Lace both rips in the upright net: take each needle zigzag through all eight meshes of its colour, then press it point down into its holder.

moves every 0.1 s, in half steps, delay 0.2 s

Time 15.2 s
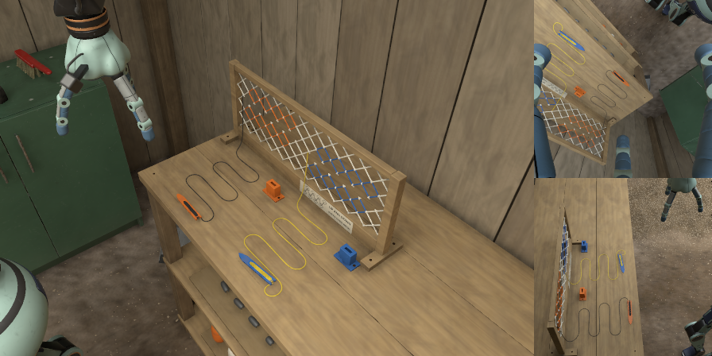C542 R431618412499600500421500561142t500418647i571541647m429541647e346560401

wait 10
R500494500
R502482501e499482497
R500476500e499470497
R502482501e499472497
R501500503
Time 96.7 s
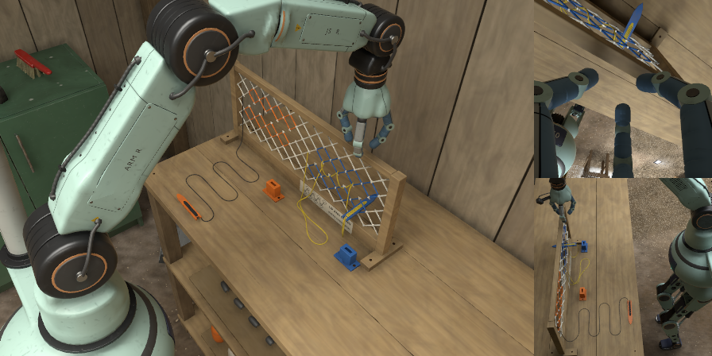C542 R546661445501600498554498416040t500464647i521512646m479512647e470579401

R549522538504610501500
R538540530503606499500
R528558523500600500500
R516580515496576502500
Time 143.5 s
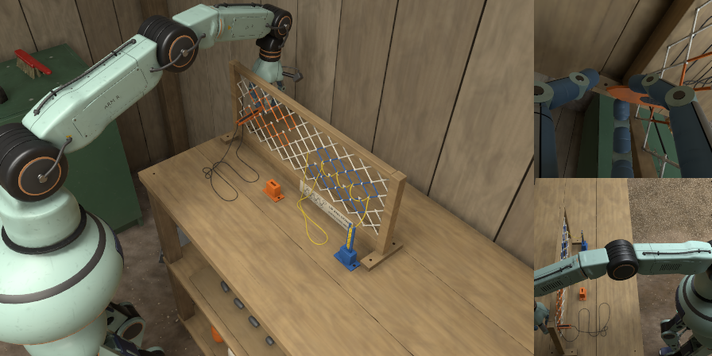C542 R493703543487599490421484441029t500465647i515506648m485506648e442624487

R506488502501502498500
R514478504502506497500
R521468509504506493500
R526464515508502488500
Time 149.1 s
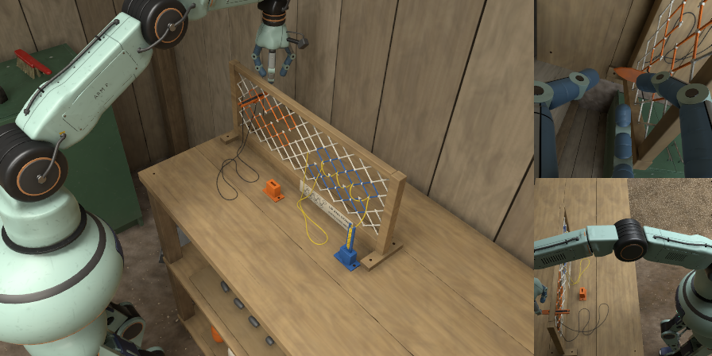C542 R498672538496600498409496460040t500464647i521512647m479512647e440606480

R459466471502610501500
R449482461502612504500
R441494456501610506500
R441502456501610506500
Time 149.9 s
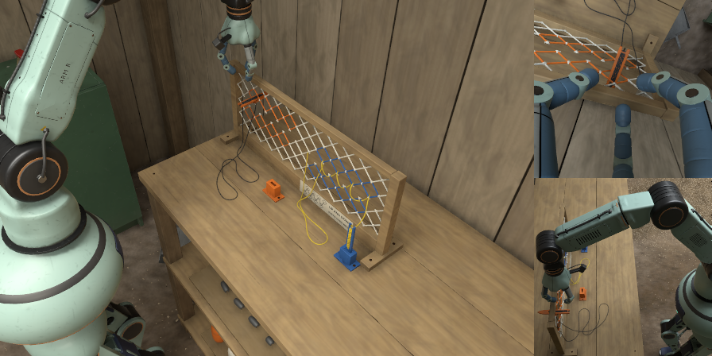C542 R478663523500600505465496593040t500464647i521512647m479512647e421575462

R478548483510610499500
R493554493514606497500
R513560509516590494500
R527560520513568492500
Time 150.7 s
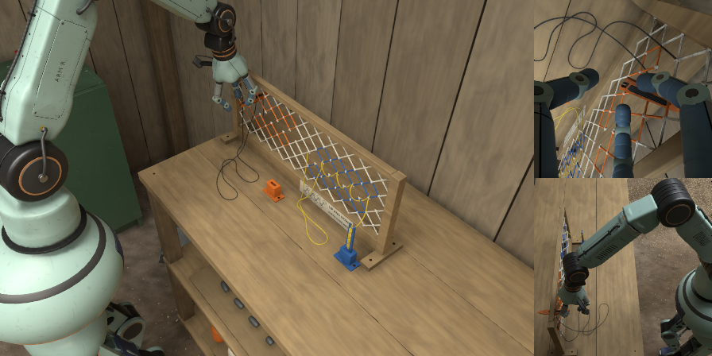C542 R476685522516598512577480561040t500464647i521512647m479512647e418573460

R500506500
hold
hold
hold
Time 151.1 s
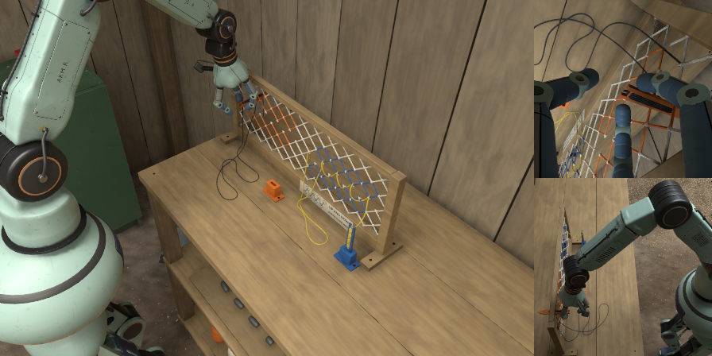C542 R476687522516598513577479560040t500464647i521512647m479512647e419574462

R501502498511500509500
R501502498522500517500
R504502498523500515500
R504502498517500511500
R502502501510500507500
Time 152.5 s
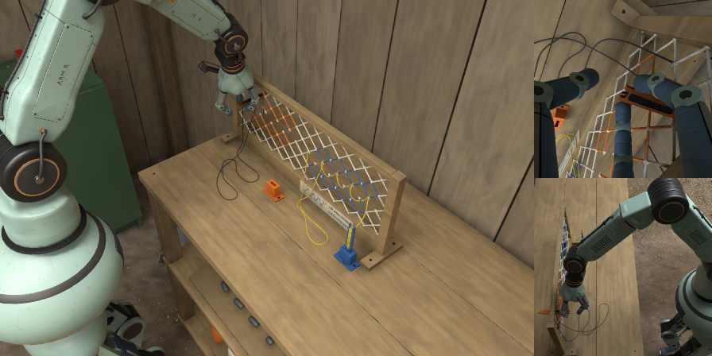C542 R476688522505596529580479557035t500464647i518510648m482511648e422574458

Ri493496498m507496498
Ri493497498
Ri493499498
Rm507499498
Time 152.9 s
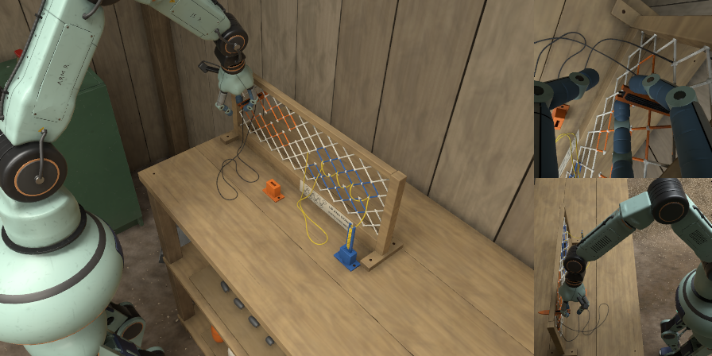C542 R476688522505596529580479557030t500465647i515507648m485507648e422574458

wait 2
R481494485
R459490468
R442486454
R431482445499500502500
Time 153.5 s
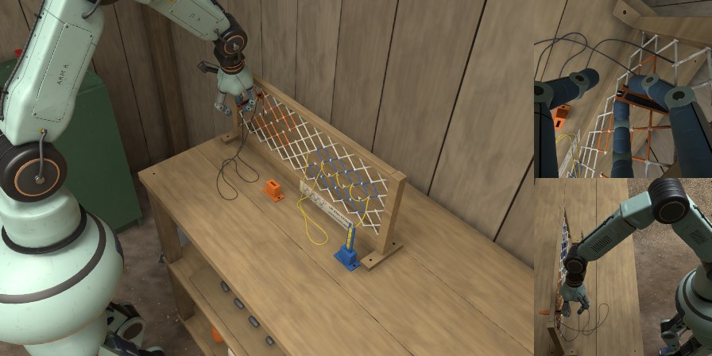C542 R476688522505596529580479557030t500465647i515506648m485507649e421573457

R426470441496502502500
R422452441494502501500
R418428439490504501500
R415410436487504501500
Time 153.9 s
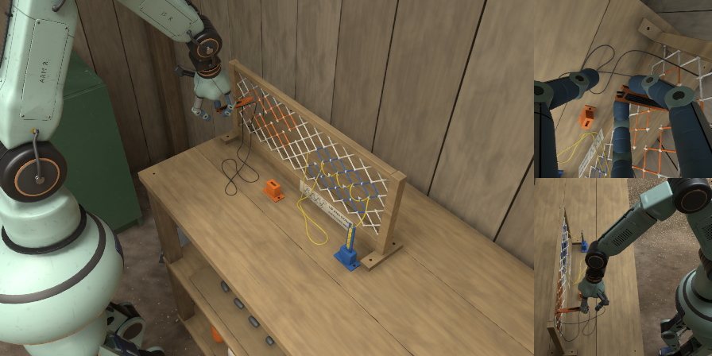C542 R463684511505596529580479557030t500465647i515507648m485507649e410564448

R417400438486504503500
R418398436484506502500
R418398436484506502500
R417398438486506503500
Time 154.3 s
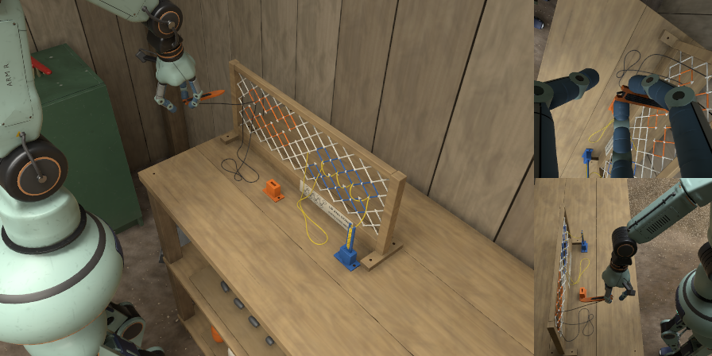C542 R442665496506598521582483555030t500465647i515507648m485507649e389556429

R418398439486506503500
R420404440484506502500
R427434444487504501500
R438472452492504502500
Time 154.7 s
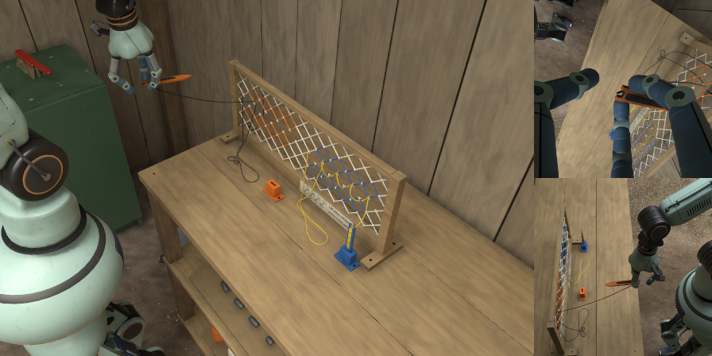C542 R427645483506599512584488553030t500465647i515507648m485507649e372557406

R454518465493502503500
R471558478
R502578504500500500500
R534584528502502497500
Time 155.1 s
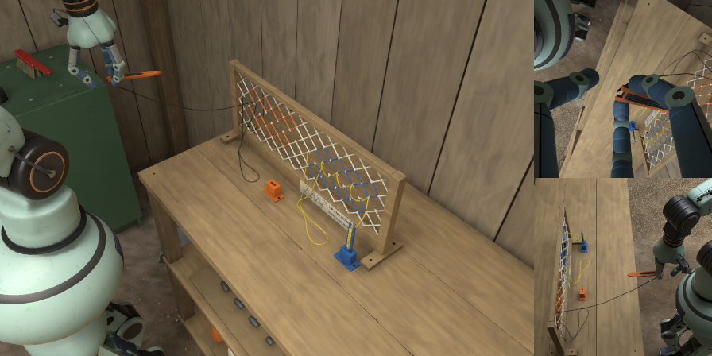C542 R411636470507600505585492551030t500465647i515507648m485507649e369562390

R564586548503502495500
R584590561503500495500
R593592566503500492500
R593592566506500492500
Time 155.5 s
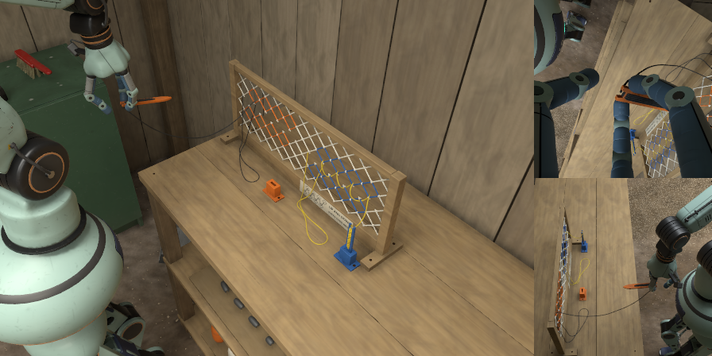C542 R417654475508600505586490551030t500465647i515507648m485507649e372558402

R594590565506500492500
R594590565506500492500
R593590566506500492500
R589586564506500492500
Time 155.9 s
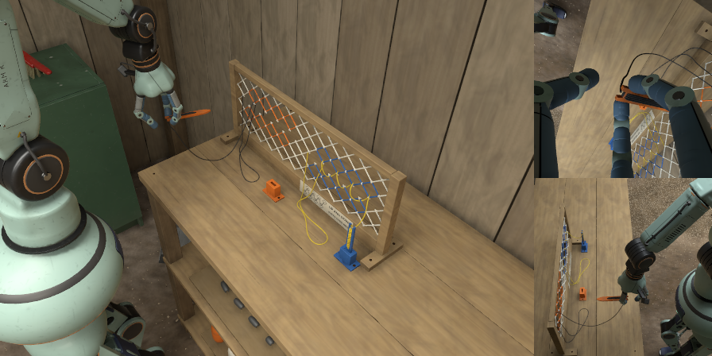C542 R434673488512599507585486551030t500465647i515507648m485507649e390557431

R579572555504500493500
R563554542503500495500
R545534530
R527516518
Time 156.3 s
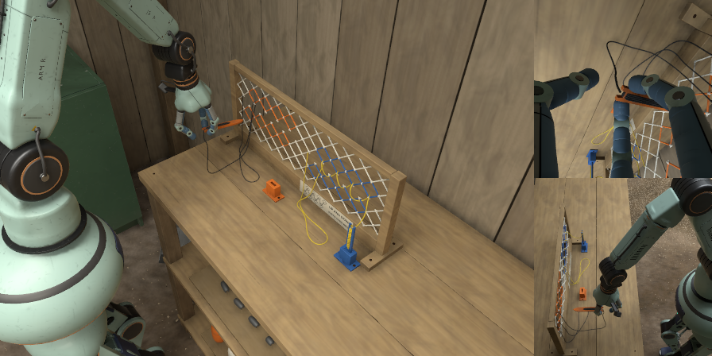C542 R455694503516598510584481550030t500465647i515507648m485507649e409566453

R513506506
hold
R502498501501500498500
hold
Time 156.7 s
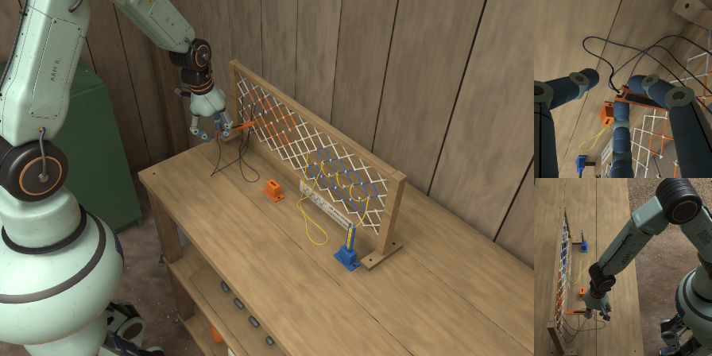C542 R462699507517598510584480550030t500465647i515507648m485507649e415570458

hold
hold
R500500500
hold
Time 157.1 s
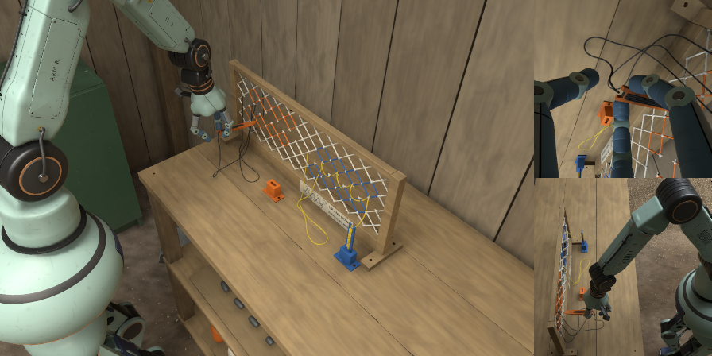C542 R462699507518598511584479550030t500465647i515507648m485507649e415570458

hold
hold
hold
R518508512
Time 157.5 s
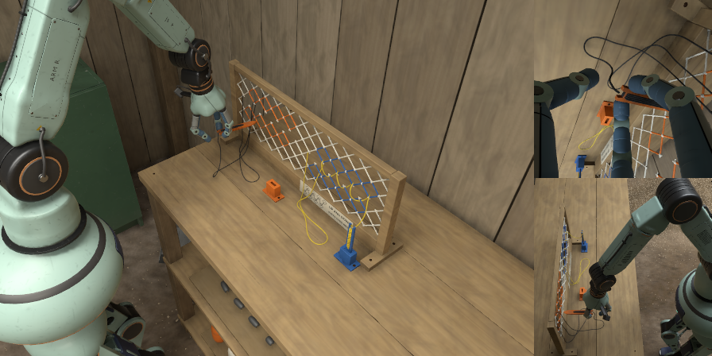C542 R462699507518598511584479550030t500465647i515507648m485507649e415570458

R538516523
R548516529
R549512530
R548512529
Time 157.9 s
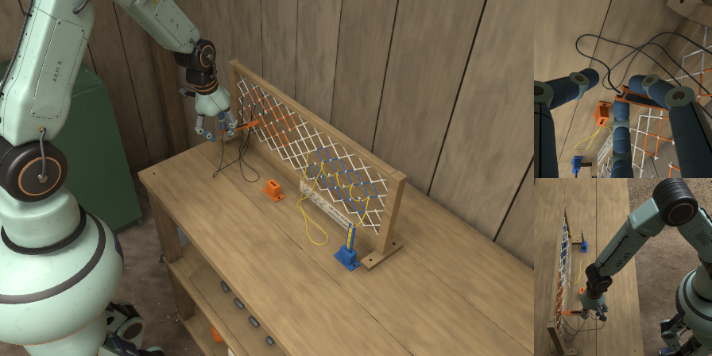C542 R466700510518598511584479550030t500465647i515507648m485507649e418573460

R544512527
R534510520
R521510512
R510508507
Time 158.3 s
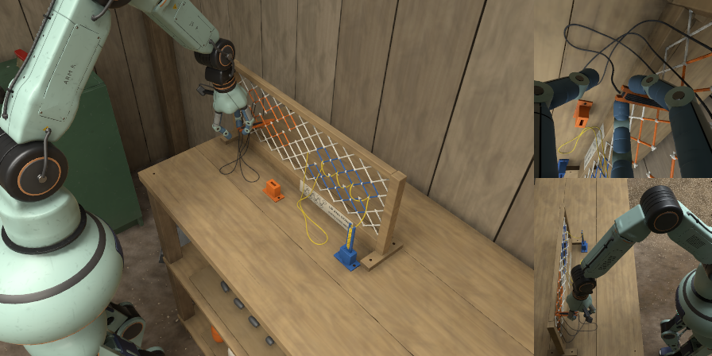C542 R477703516517598511584480550030t500465647i515507648m485507649e424579465

R505506503
R503502502
hold
hold
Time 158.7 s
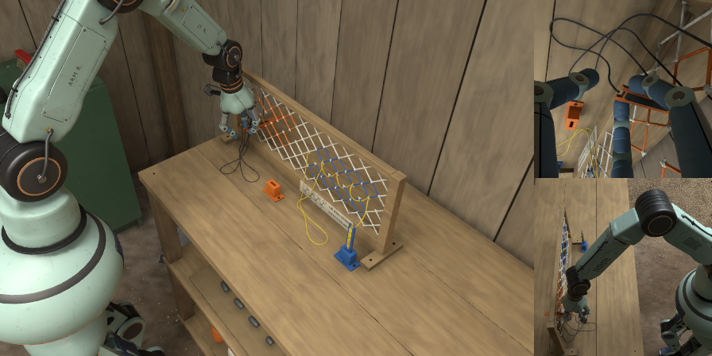C542 R480705518518598511584479550030t500465647i515507648m485507649e426581467

hold
hold
hold
R501500503
hold
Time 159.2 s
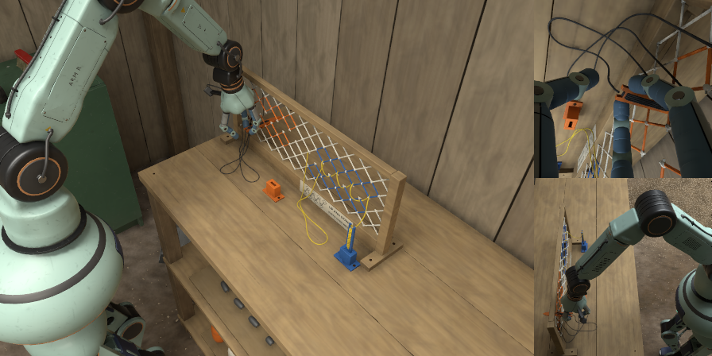C542 R480705518518598511584479550030t500465647i515507648m485507649e426582467

R500500500
hold
hold
Ri505503500m495503500
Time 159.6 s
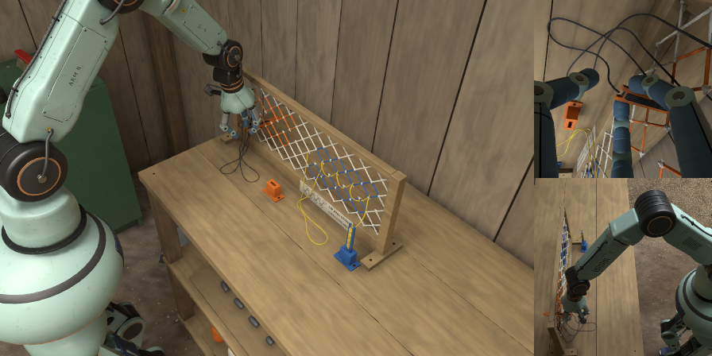C542 R480705518518598511584479550030t500465647i515507648m485507649e426582467

Ri504502500m496502500
hold
Ri504503500m496503500
Ri503503499m497503499
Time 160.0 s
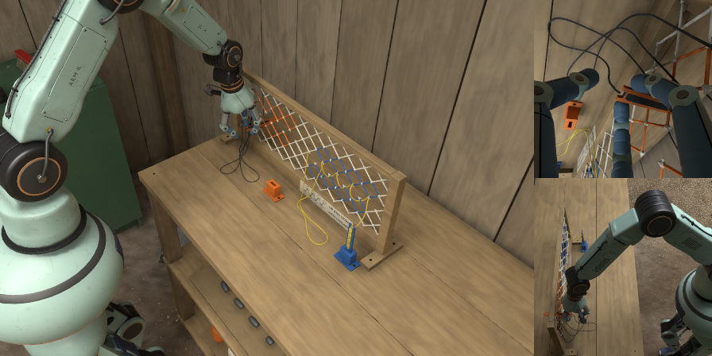C542 R480705518518598511584479550033t500465647i517508648m482508648e426582467

Ri503503499m497503499
Rm499502499
Rm500501499
Ri500501499
hold
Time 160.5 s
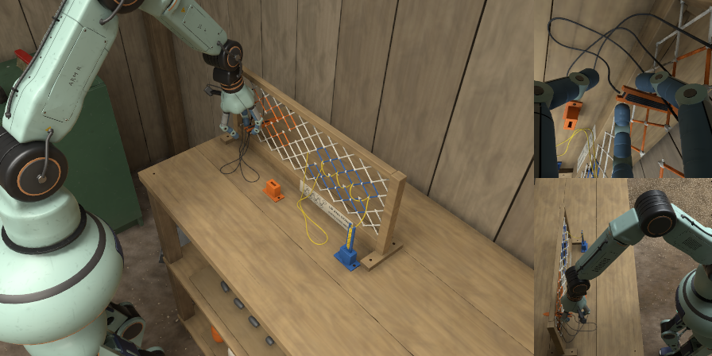C542 R480705518518598511584479550039t500465647i521511647m479511648e426582467

hold
R487472491499494502500
R474440481496484502500
R471410478494468506500
R474390481491450511500
R489388491489432509500
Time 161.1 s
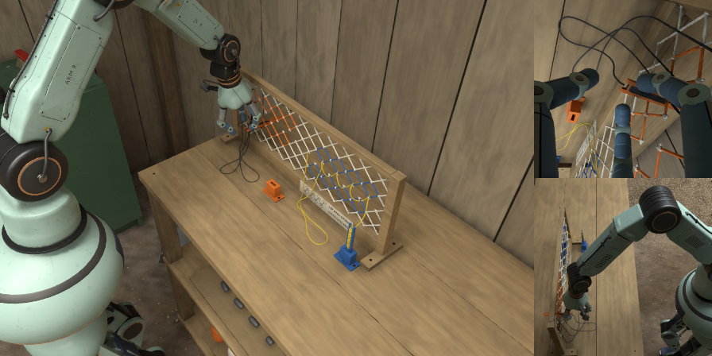C542 R477698516516598511581480555040t500464647i521512646m479512647e423577463

R506400499488416507500
R522414510488402504500
R536430522489394502500
R544446527492390502500
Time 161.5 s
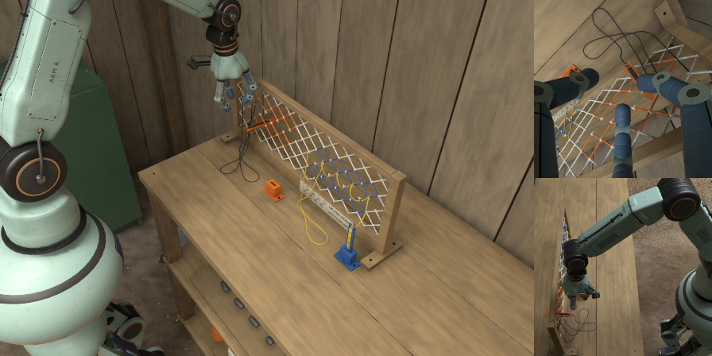C542 R474678514507599509553488584040t500464647i521512646m479512647e416570455

R548456532493388500500
R554474538494390498500
R561490543495390497500
R562500544496388495500
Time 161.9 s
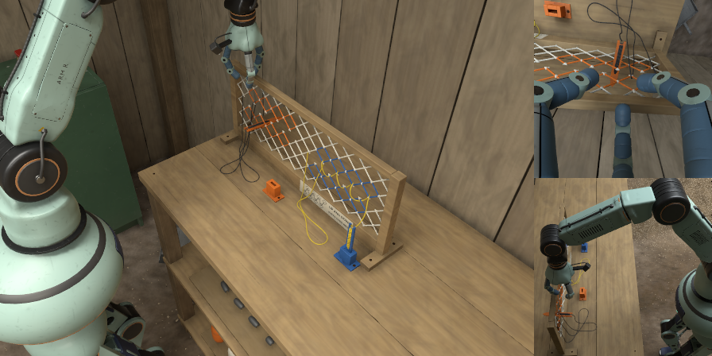C542 R482663518499600505476495597040t500464647i521512646m479512647e422575460

R561508543499388494500
R549524535499390497500
R541542525499390497500
R532562517500402500500
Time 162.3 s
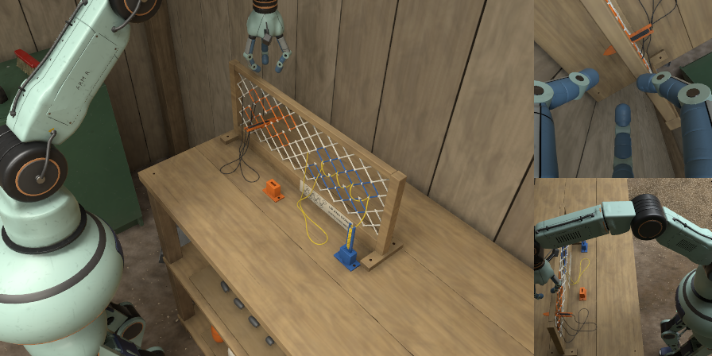C542 R496661529499600500407499537040t500464647i521512646m479512647e433589470

R522578510499420504500
R509600504497448508500
R501616498495472511500
R495610497494484513500
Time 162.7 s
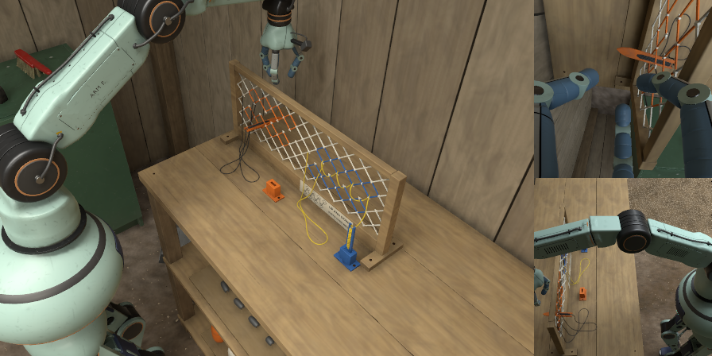C542 R503674533497600498406497465040t500464647i521512646m479512647e441602475

R495598497494488513500
R497574498496492509500
R498548499498496503500
R500526500
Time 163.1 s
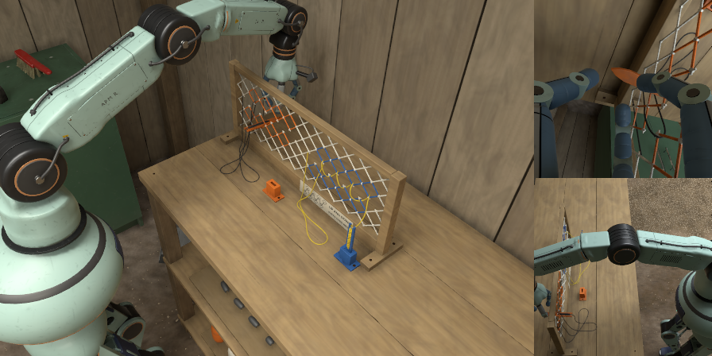C542 R502698532488599493414486450040t500464647i521512646m479512647e446617480

R500514500500500500500
R500506500
hold
hold
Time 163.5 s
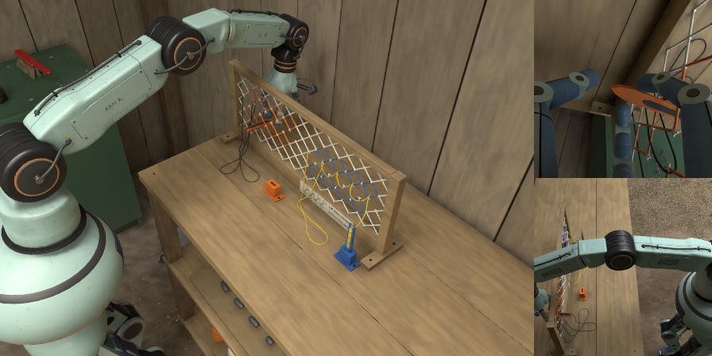C542 R502705532487599492416484449040t500464647i521512646m479512647e448622481

hold
Ri496498501m504498501
hold
Ri496498501m504498501
Ri496498501m505497500
Ri495497500m506497499
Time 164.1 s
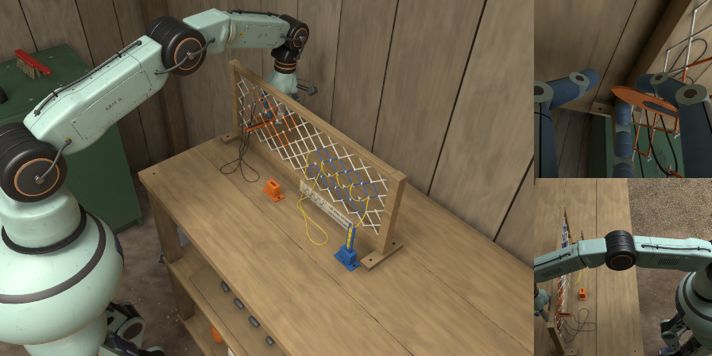C542 R502705532487599492415484449037t500464647i519511647m481511648e448622481

Ri495497499m506496499
Ri494496498m507496498
Ri493496498m507497498
Ri493497498
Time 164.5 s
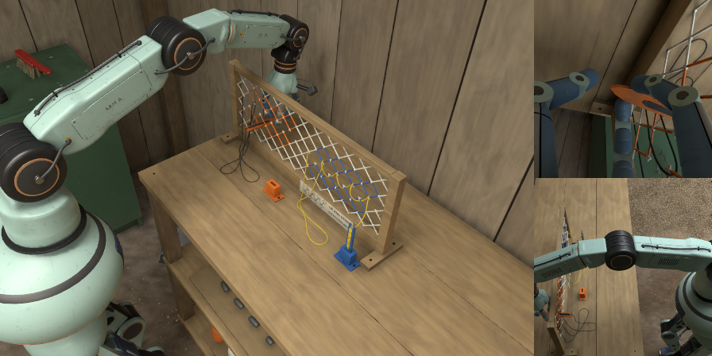C542 R502705532487599492415484449031t500464647i516509648m485508648e448622481

Ri493499498m506499498
hold
hold
R506488502501502498500
